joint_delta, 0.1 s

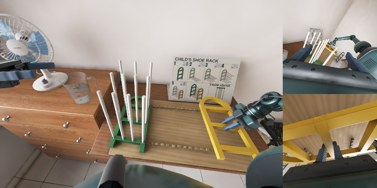R joints -16 99 -24 90 -47 49 82, 339 -490 81, 13 40 -91, -95 30 0, 22. L joints 37 39 1 93 -57 89 -33, 463 224 409, 6 -100 -7, -95 -8 29, 110. Torso joints 488. Base. Camera 111 -16 582, 73 -14 -67, -19 -98 0

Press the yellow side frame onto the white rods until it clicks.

R536572477567541485534479 L502501500500501500502500 T499
